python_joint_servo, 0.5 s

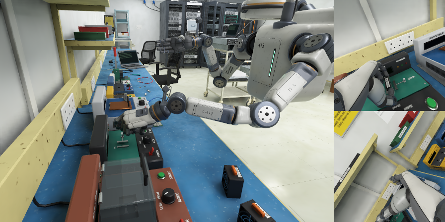R joints 2 36 31 143 -132 65 -74, 436 -246 378, 71 71 -1, 70 -70 -15, 96, tips 15 -12 123, 21 106 124, 4 106 125, -13 107 122, -28 104 102. L joints 43 10 -29 65 25 -40 25, 654 53 83, 30 -36 -88, -95 1 -33, 22, tips 17 -21 107, 17 -72 107, 6 -45 63, -10 -42 56, -22 -42 51. Torso joints 575. Camera 672 702 428, -22 -90 -38, -97 23 2
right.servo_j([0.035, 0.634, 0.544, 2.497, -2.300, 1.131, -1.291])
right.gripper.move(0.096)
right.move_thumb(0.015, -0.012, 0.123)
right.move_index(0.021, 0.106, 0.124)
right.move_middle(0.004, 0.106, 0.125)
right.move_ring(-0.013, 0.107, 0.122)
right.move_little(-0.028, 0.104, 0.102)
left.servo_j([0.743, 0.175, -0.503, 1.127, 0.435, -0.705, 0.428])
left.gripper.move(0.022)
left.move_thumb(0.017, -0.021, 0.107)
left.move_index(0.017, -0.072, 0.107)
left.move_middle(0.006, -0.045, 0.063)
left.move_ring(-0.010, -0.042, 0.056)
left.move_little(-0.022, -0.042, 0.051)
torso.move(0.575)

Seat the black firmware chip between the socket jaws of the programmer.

left.servo_j([0.862, 0.101, -0.510, 0.848, 0.492, -0.686, 0.381])
left.gripper.move(0.007)
left.move_thumb(0.017, -0.025, 0.105)
left.move_index(0.018, -0.067, 0.106)
left.move_ring(-0.011, -0.043, 0.055)
left.move_little(-0.021, -0.042, 0.051)
